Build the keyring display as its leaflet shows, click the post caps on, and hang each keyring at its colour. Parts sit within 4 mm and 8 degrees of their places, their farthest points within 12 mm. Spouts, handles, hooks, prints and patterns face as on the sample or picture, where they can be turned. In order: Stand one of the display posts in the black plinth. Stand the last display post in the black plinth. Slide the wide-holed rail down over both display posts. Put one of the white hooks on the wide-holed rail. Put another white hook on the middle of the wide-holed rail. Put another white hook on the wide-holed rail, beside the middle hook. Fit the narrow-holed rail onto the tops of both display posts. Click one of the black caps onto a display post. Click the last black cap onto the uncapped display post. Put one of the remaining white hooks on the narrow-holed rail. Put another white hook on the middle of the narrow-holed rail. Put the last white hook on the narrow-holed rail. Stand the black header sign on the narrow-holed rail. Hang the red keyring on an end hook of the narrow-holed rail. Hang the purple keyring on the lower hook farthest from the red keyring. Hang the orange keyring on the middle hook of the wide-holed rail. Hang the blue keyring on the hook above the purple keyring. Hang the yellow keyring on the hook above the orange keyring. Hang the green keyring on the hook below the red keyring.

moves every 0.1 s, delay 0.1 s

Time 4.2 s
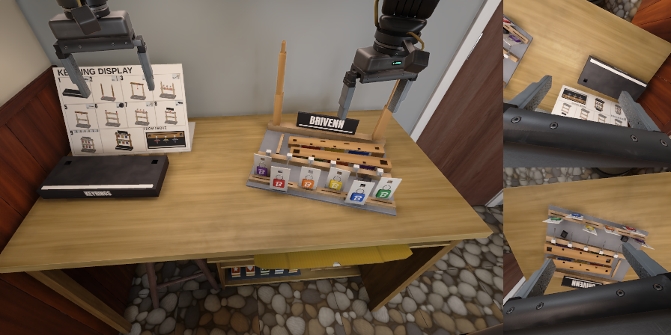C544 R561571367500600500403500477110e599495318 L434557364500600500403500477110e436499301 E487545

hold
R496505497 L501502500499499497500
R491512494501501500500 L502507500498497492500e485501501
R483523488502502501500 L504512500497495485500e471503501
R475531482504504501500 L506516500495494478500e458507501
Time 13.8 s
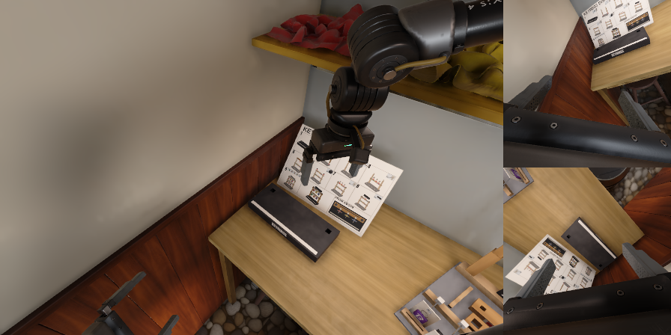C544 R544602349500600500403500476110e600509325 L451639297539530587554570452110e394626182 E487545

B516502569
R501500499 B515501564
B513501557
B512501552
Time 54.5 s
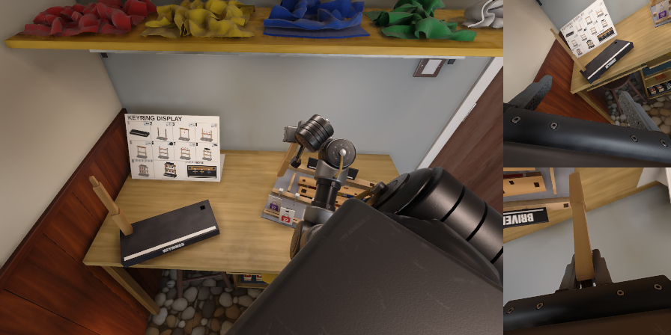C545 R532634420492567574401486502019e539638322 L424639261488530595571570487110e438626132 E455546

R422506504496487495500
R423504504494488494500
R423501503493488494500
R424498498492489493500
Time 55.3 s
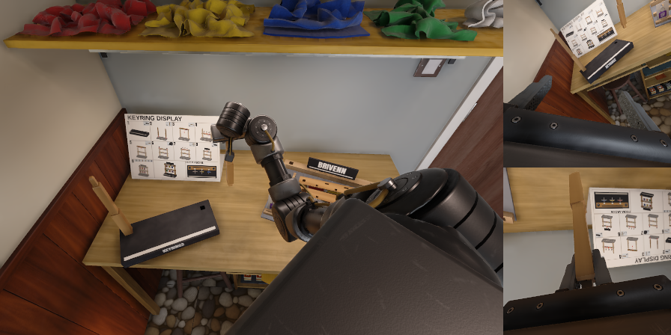C545 R474635417483580557404499473019e524627336 L424639261488530595571570487110e438626132 E455546

R448488456496493498500
R458494458497494499500
R473503469498496499500
R485511480
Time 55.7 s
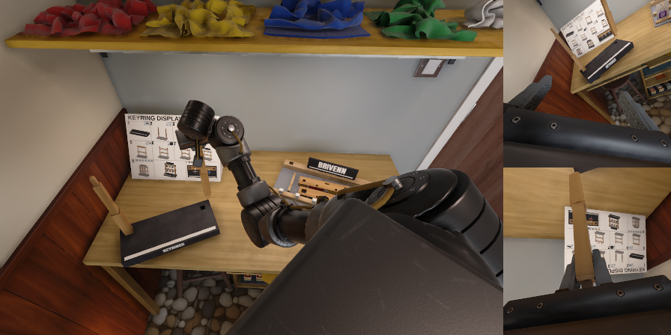C545 R453630402480584550407500463019e508625331 L424639261488530595571569487110e438626132 E455546

R494514491499499500500
R498511497
R500506500
hold
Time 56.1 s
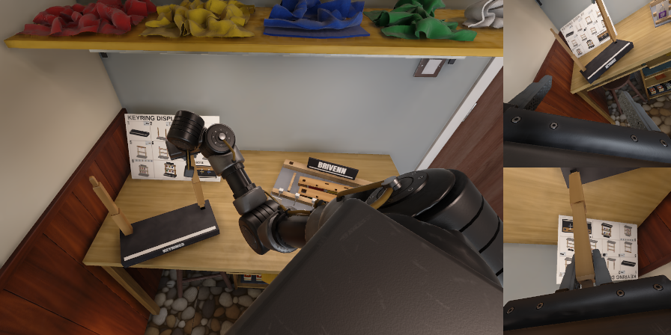C545 R449634396479585549408500461019e508626328 L424639261488530595571569487110e438626132 E455546

hold
R500500500
hold
R500502500
R500505500500500499500
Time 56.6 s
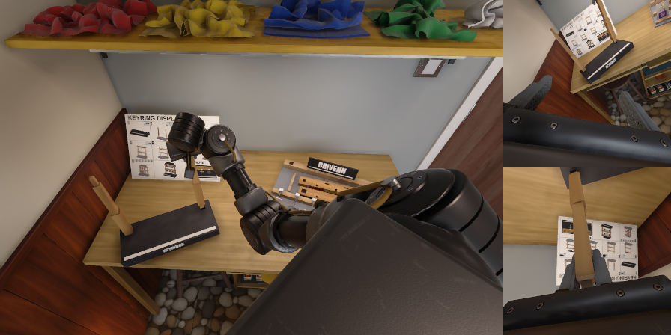C545 R449635396479585549408500461019e508627329 L424639261488530595571569487110e438626132 E455546

R500508499
R500510500
R501508500
R501506500
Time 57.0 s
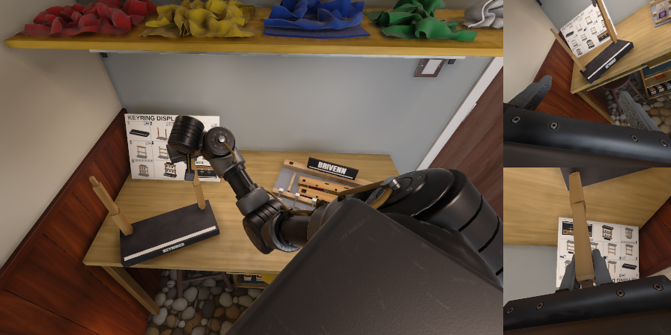C545 R449637396480585549408501461019e510627329 L424639261488530595571569487110e438626132 E455546

hold
hold
R499512502
R499518502
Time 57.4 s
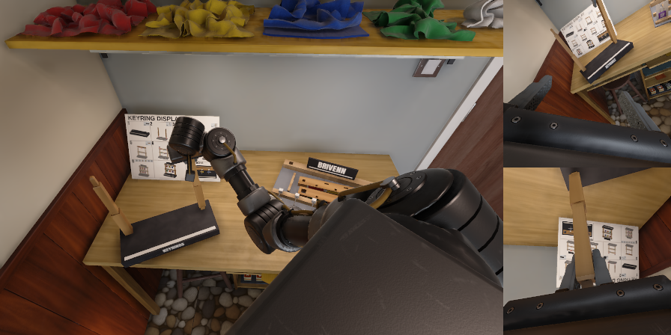C545 R449638396480585549408500461019e511627330 L424639261488530595571570487110e438626132 E455546

R500522503
R500526503
R500529505
R500528505
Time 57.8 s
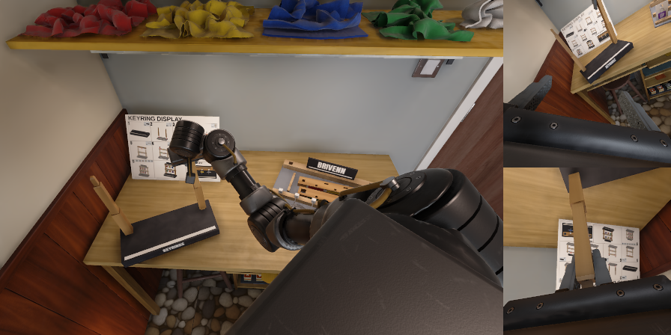C545 R448641397480585549408501461019e513627332 L424639262488530595571570488110e437626133 E455546

R500523504
hold
hold
hold
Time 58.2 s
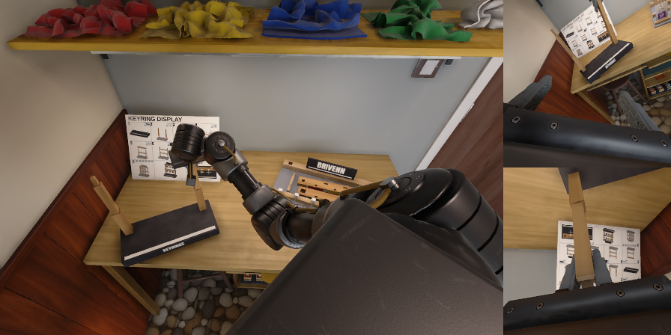C545 R448643398479584549408500461019e514628334 L423639262488529595571570488110e437626134 E455546

hold
R500517503
R500511502
R500507501
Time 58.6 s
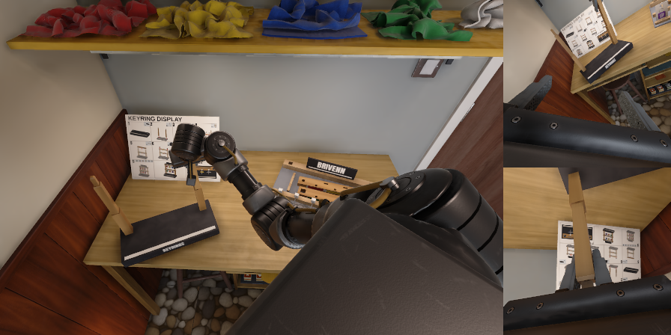C545 R448643398479585549408500461019e514628334 L423639262488529595571570488110e437626134 E455546

R500503500500500499522
hold
R500501500
hold
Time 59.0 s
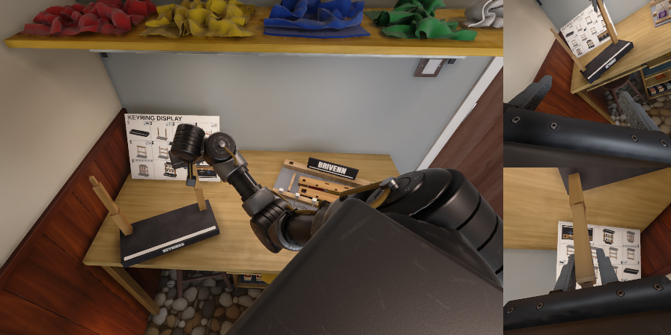C545 R449643396480585549408501461037e515628331 L424638261488530595571569487110e438626132 E455546

R500499500
R500494500e492498498
R501487499e486498495
R502476494e478498488
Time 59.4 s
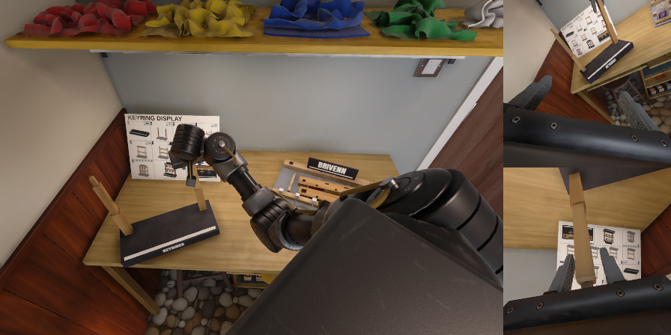C545 R449642396480585549408501461041e514628331 L424638261488530595571570487110e438626132 E455546

R504467490
R505461487
R506460491501500501500
R504465505505498504500
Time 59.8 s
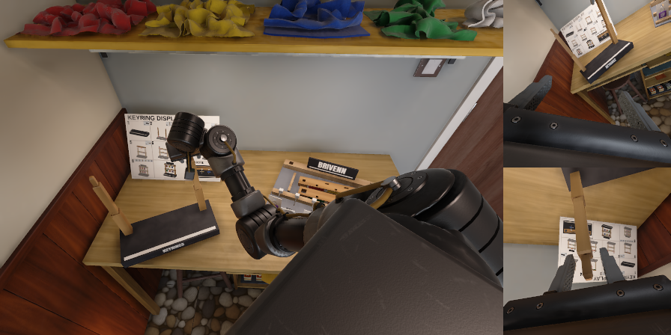C545 R450631393480585549408501461041e504627325 L424638261488530595571570487110e438626132 E455546

R503471523509496508500
R504481547515493513500
R507489563519490517500
R514501565518487519500e580502540
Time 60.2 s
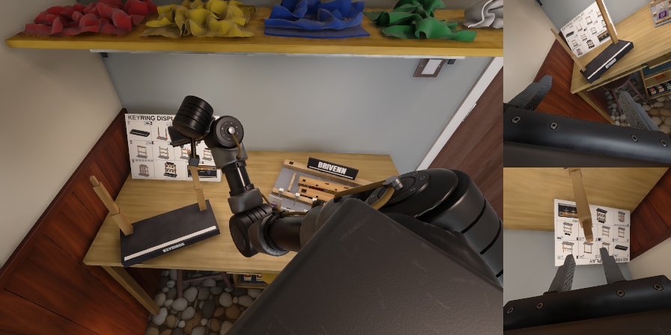C545 R451620401469577557410496456041e504625328 L424638261488530595571569487110e438626132 E455546

R522510557514484518507e576502528
R531525537506483515500e558503513
R538538519498484510500e544502506
R544550501490486504500
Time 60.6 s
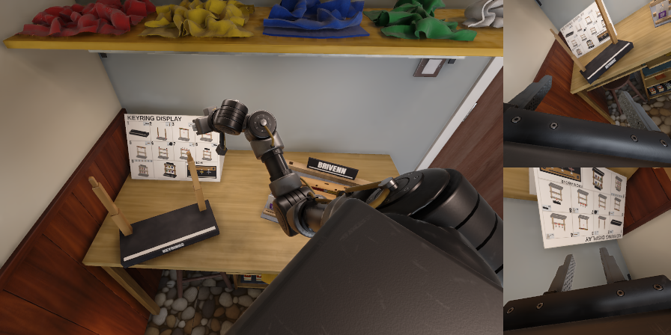C545 R458623422443556560422487439042e529626339 L424638261488530595571570487110e437626131 E455546

R549554492486489498500
R553556486485491494500e542494507
R556554484486493490500e554488509
R559551483488493488500e565481511
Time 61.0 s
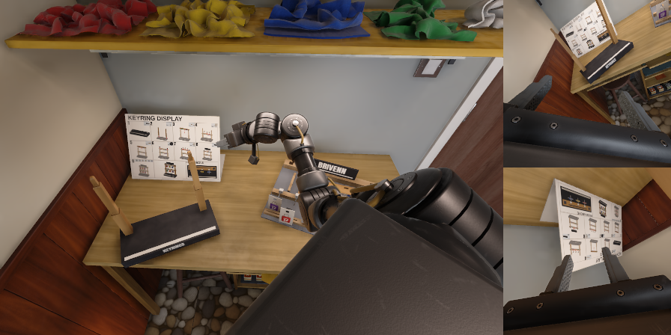C545 R477643421435564542432476431048e545625341 L424639261488530595571569487110e438626132 E455546

R563547483490493486500e567474512
R565544483491493485500e561470510
R567540484493492484500e550470508
R570536485494491483500e544469507
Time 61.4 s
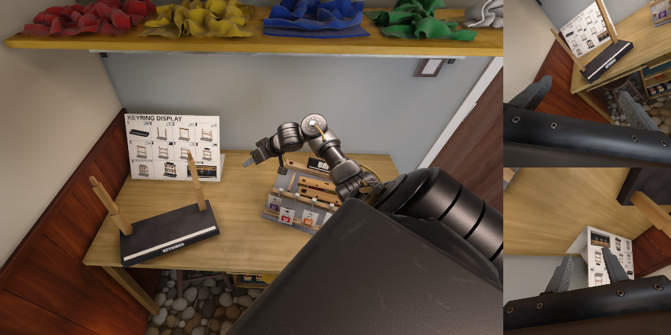C545 R500661415444579526435478428048e569617345 L424638261488530595571569487110e437626132 E455546

R572532485495491482500e536473505
R574527486496490482500e532473504
R574524486496490482500e529471504
R577521487496489482500
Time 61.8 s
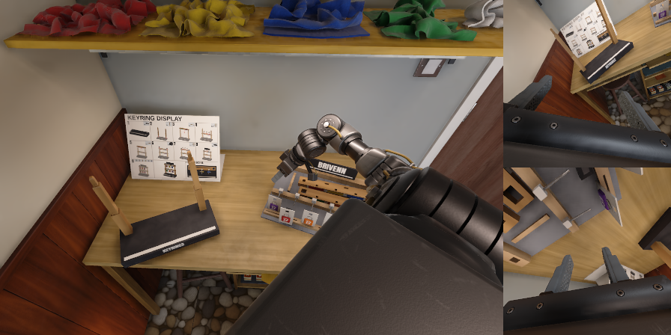C545 R527674409461591515440487421048e584606347 L424639261488530595571569487110e438626132 E455546

R578518488496489482500
R578514488495488482500
R578512488495488482500
R573511489495488483500
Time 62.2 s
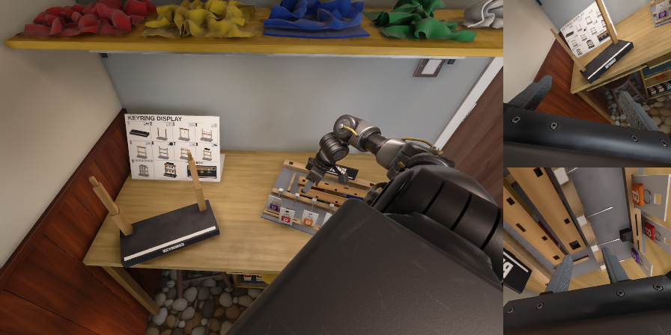C545 R557681405482598506450496413048e593596348 L424639261488530595571570487110e438626132 E455546

R566511490496490485500
R549512493497492489500
R531514496498495493500
R515510498499498496500
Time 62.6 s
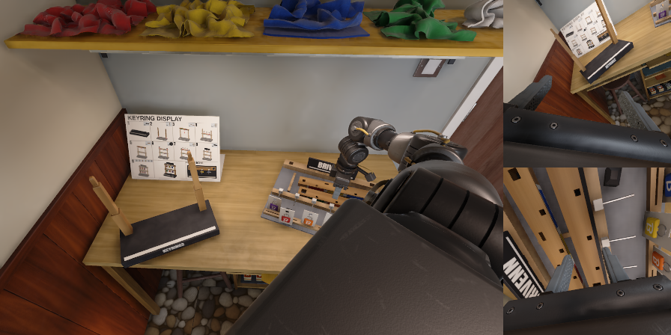C545 R582686401501600499462500407048e596591349 L424639261488530595571570487110e438626132 E455546

R505505500
hold
hold
hold
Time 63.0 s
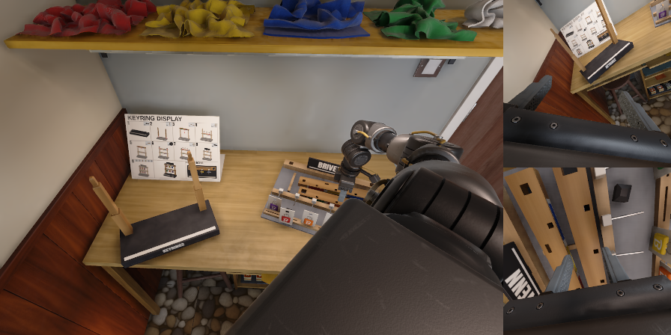C545 R586689401504600498464500407048e595592349 L424639261488530595571569487110e438626132 E455546

R499505499
R498511498
R499516498
R499516499
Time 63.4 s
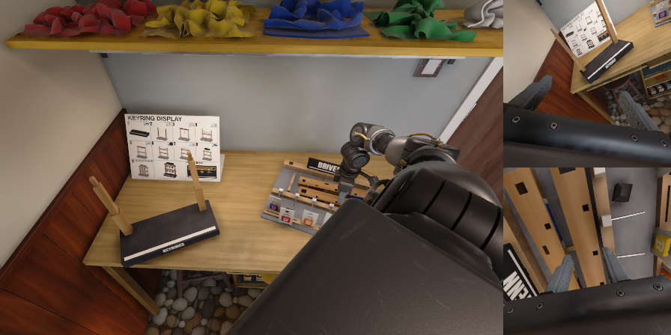C545 R586691400505600498464500407048e594593349 L424639261488530595571570487110e438626132 E455546

R501515500
R500513499
R501508502
R501503503
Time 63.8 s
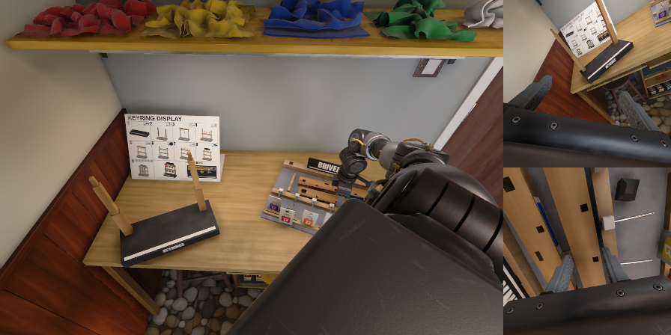C545 R586697400504600498464500407048e591597349 L424639261488530595571569487110e438626132 E455546

R502500504
R502501504
R502503503
R500505502
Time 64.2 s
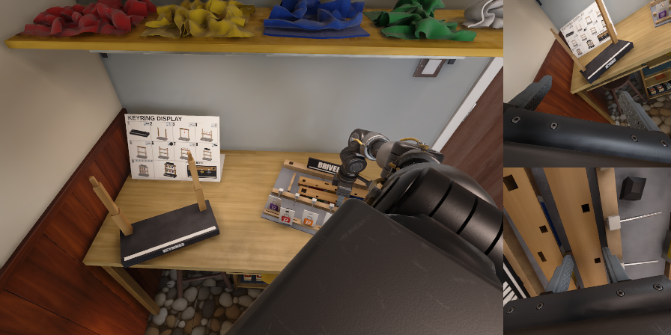C545 R587697402504600498464500407048e589597350 L424639261488530595571569487110e438626132 E455546

R500507500
R500506500
R500504500
hold
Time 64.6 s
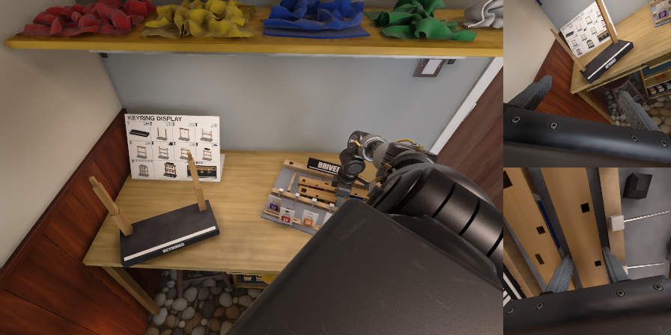C545 R587700402504600498464500407048e587599351 L424639261488530595571569487110e438626132 E455546

hold
hold
R500500500500500500475
hold
hold
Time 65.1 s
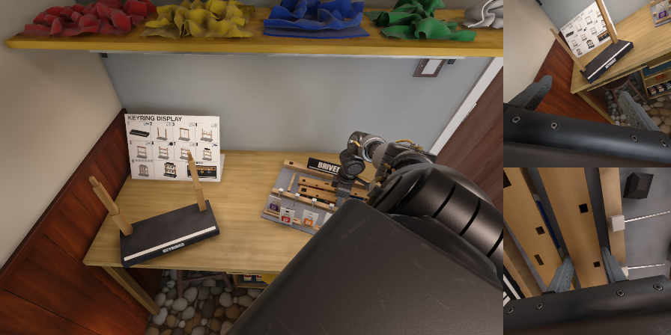C545 R587700402505600498464500407043e586599351 L424639261488530595571569487110e438626132 E455546

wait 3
R500489500
R499478499
R497466499500499500500
R489461496500498500500
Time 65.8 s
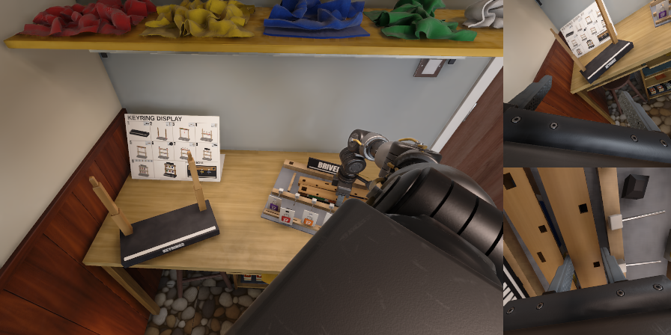C545 R587696402505600498464500407043e589597350 L424639261488530595571569487110e438626132 E455546

R472459494500497501500
R453461490499495503500e511477505
R438467487498494505500e501477512
R431473484497493506500e493478516
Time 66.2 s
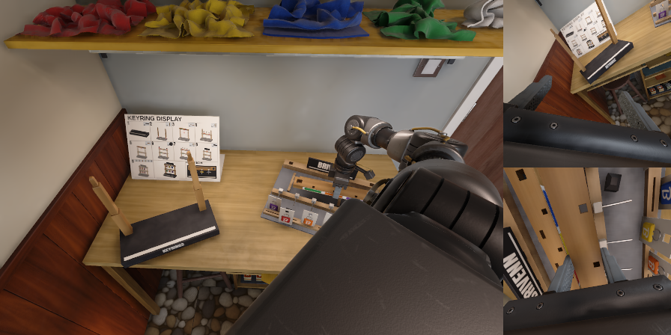C545 R577682400504600499467500406043e596589350 L424639261488530595571570487110e437626132 E455546

R427477483497493507500e487484517
R427480482498492507500e482488518
R426482482498491508500e479491518
R425482481498491508500e475497517
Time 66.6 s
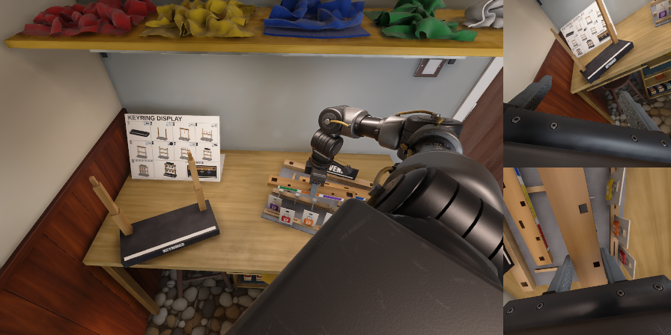C545 R551673393497600496476495403043e593582356 L424639261488530595571569487110e438626132 E455546

R426483481498490508500e471499517
R426482481499490507500e468497518
R427481480500490506500e463493520
R428479479500490505500e459490521
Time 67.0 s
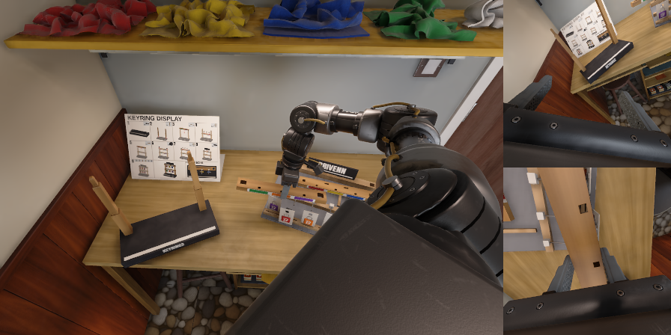C545 R523666386488599493490492401043e582581363 L424639261488530595571570487110e438626132 E455546

R431475478501489504500e455486521
R433472477502489502500e450481521
R436468477502489500500e445474520
R438464477503489499500e440467518
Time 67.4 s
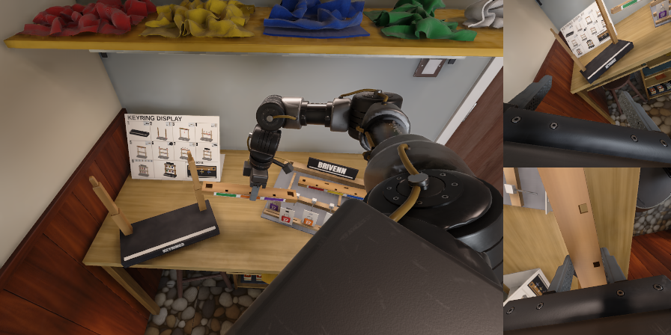C545 R497658377484598492504493400043e565576370 L424639261488530595571570487110e438626132 E455546

R441460479503489498500e435457515
R443457481504489497500e431449510
R444454487504490495500e428442503
R444453492504490495500e428436493
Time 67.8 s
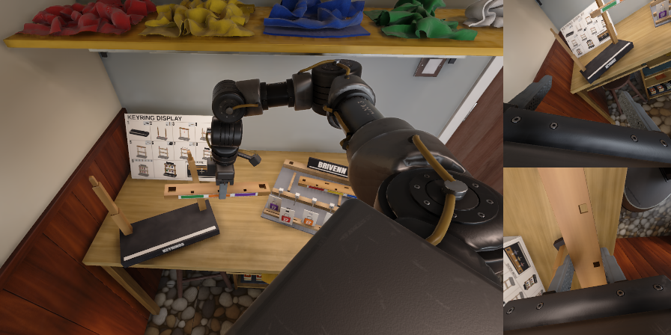C545 R474643369487599494518497402043e541560376 L424638261488530595571570487110e438626132 E455546

R442454500503491495500e425435483
R440458507503491495500e428447476
R437461514503492495500e426459468
R438469518502493496500e427473462
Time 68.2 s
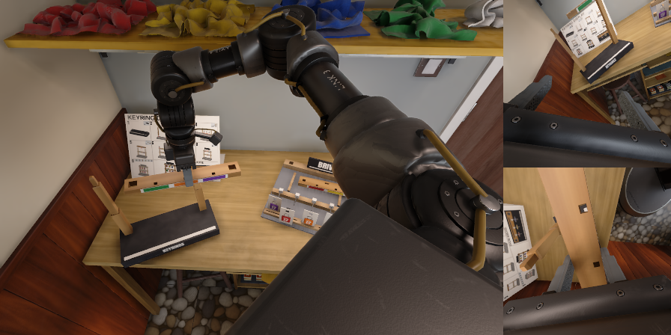C545 R451626368495600497530499405043e513538371 L424639261488530595571570487110e438626132 E455546

R441476521502494497500e431485458
R447485521502496499500e435500457
R461498516
R476507510501499501500
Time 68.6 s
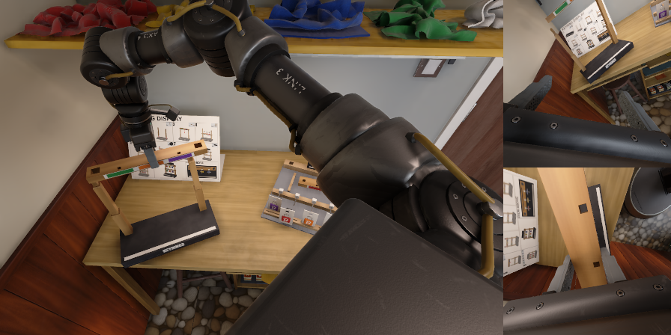C545 R429617375500600499538499408043e486531355 L424639261488530595571569487110e438626132 E455546

R491513506
R498511503
R501507501500500500500
hold
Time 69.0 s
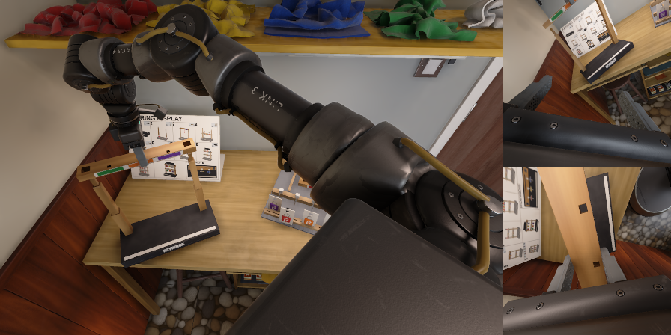C545 R423620378500600500539500408043e477536349 L424638261488530595571569487110e438626132 E455546

hold
hold
hold
hold
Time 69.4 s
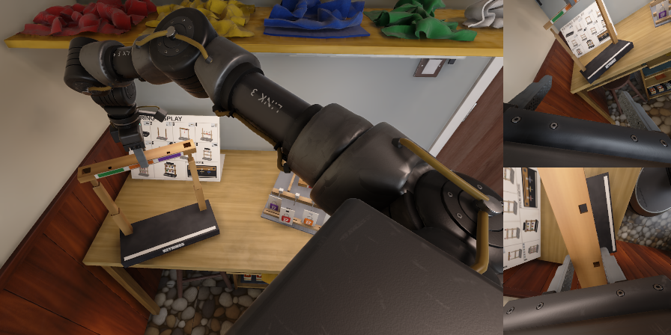C545 R423620378500600500539500408043e477537349 L424639261488530595571569487110e438626132 E455546

R502500500
hold
hold
hold
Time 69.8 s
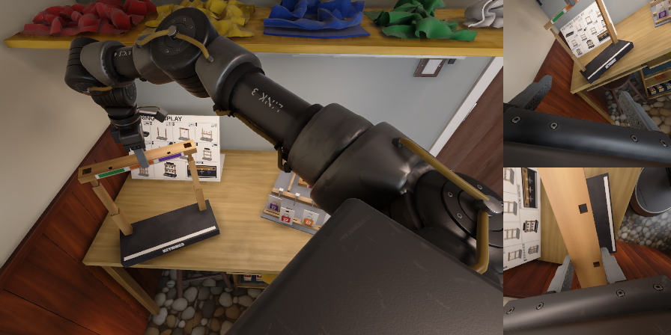C545 R423621377500600500539500408043e477536350 L424638261488530595571569487110e438626132 E455546

R500500500
R500502500500501500500
R501505500
R501506500
R501506500
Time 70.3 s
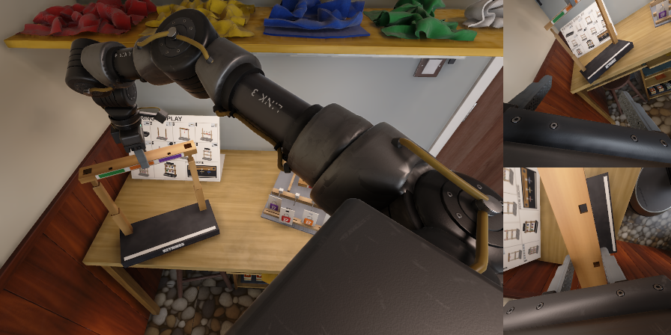C545 R423621378500600500538500408043e477537350 L424638261488530595571569487110e438626132 E455546

R500506500
R500506500
R500506499
R500505500
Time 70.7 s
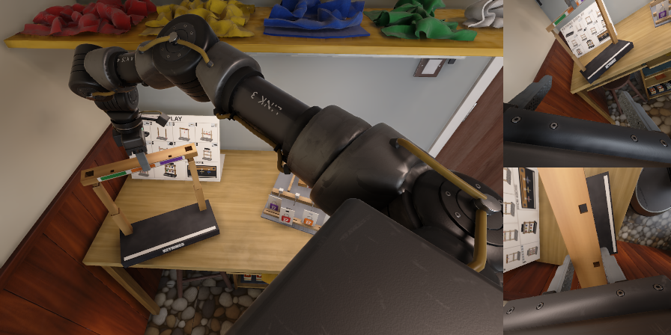C545 R423624378500600500538500408043e477539350 L424638261488530595571569487110e438626132 E455546

R500505500
R500506500
R500506499
R500506499
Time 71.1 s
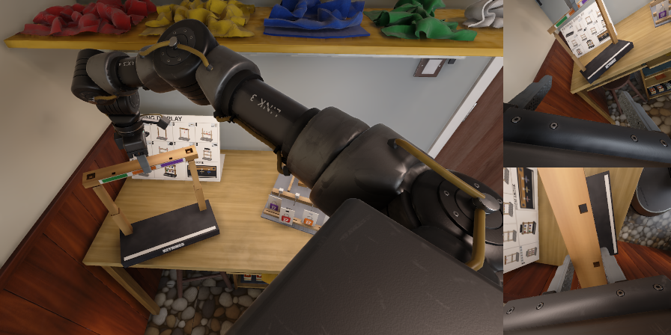C545 R423626378500600500538500408043e477540350 L424638261488530595571569487110e438626132 E455546

R500506500
R501506500
R501506500
R500505500
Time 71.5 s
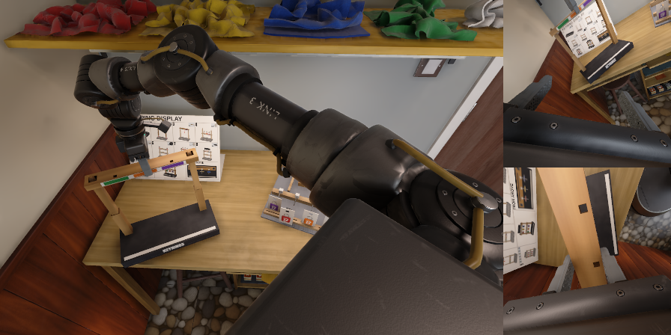C545 R423629378500600500538500408043e477542350 L424638261488530595571569487110e438626132 E455546

R500505500
R500505500
R501505500
R501503500
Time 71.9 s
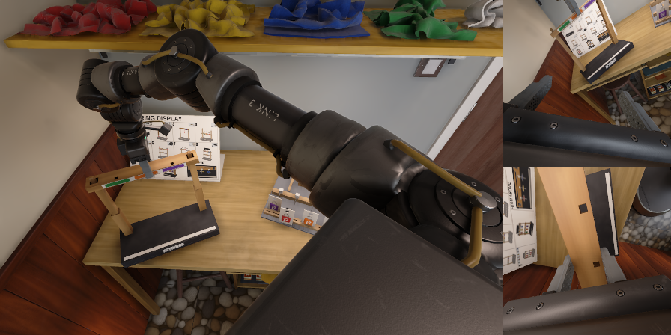C545 R423631377500600500538500408043e477544350 L424638261488530595571569487110e438626132 E455546

hold
hold
R500509500
R500519500
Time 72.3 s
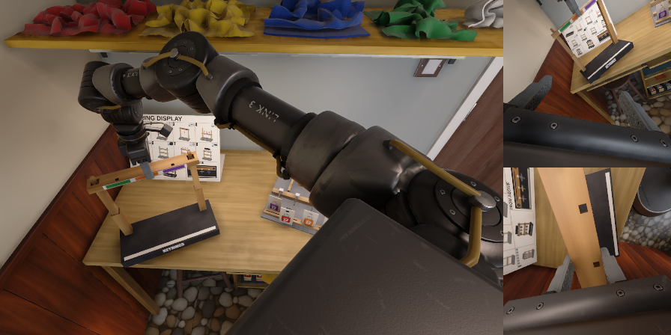C545 R423632378500600500538500408043e477544350 L424638261488530595571569487110e438626132 E455546

R500529500
R500533500
R500535500
R500534500
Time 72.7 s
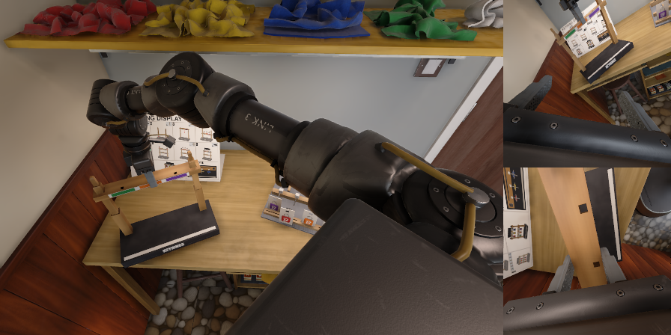C545 R423643377500600500538500408043e475551349 L424638261488530595571569487110e438626132 E455546

R500534499
R500533499
R501531500
R500526500
